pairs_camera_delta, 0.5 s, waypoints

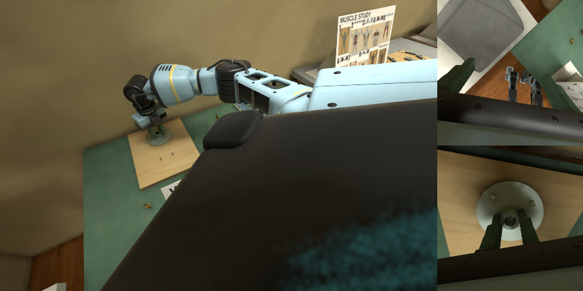R -257 -51 686, 0 62 78, 65 -60 47, 28. L -261 245 8, -22 51 83, 47 -69 55, 110. Base. Head -62 52. Camera 538, 0 -62 -79

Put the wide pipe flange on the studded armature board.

R: position x=+0 y=+2 z=+3 rotation rx=-0.1 ry=+0.3 rz=+0.4 grip=-28 | L: position x=+1 y=+0 z=-1 | base forward=+0 left=+0 turn_left=+0.0
